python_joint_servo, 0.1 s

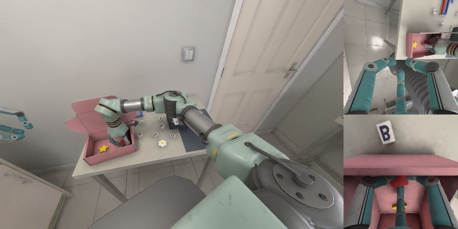R joints 81 11 -89 76 -131 105 72, 549 -15 878, -1 0 -100, -76 65 0, 29, tips 0 -22 147, 20 11 146, -20 11 147. L joints 103 40 -92 59 -100 112 -85, 607 272 1093, 1 -39 -92, 33 -87 37, 25, tips 0 21 147, 18 -10 146, -18 -10 146. Torso joints 370. Base. Camera 99 -43 1412, 63 -40 -67, -53 -85 0
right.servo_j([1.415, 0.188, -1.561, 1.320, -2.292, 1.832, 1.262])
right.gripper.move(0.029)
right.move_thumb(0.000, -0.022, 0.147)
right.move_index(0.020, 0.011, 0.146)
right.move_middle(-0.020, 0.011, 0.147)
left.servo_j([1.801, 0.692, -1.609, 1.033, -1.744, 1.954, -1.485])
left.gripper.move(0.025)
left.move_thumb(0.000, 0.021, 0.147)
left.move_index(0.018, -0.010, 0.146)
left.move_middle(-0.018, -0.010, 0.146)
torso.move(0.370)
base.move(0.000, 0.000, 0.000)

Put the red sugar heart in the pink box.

right.servo_j([1.413, 0.186, -1.561, 1.317, -2.292, 1.831, 1.261])
right.gripper.move(0.035)
right.move_thumb(0.000, -0.025, 0.147)
right.move_index(0.023, 0.013, 0.146)
right.move_middle(-0.023, 0.013, 0.147)
left.servo_j([1.801, 0.691, -1.610, 1.031, -1.744, 1.955, -1.487])
left.gripper.move(0.026)
left.move_thumb(0.000, 0.021, 0.146)
